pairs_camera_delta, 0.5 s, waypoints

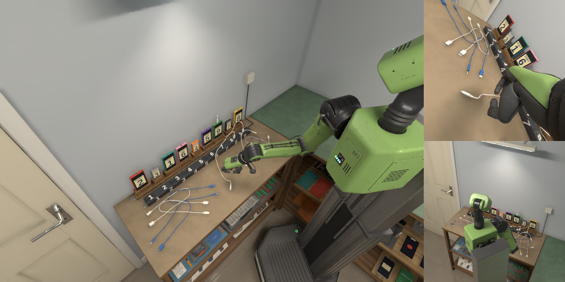R 105 169 1174, 8 57 82, -99 -5 14, 5, tips 17 32 106, 18 62 108, 6 43 74, -10 40 66. Base. Camera 1041, -3 -70 -72

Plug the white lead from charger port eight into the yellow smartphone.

position x=+10 y=+12 z=+25 rotation rx=+1.0 ry=+25.0 rz=-7.6 grip=-1 thumb thumb_x=+0 thumb_y=+0 thumb_z=+0 index index_x=+0 index_y=+0 index_z=+0 middle middle_x=+0 middle_y=+0 middle_z=+0 ring ring_x=+0 ring_y=+0 ring_z=+0 | base forward=+0 left=+0 turn_left=+0.0
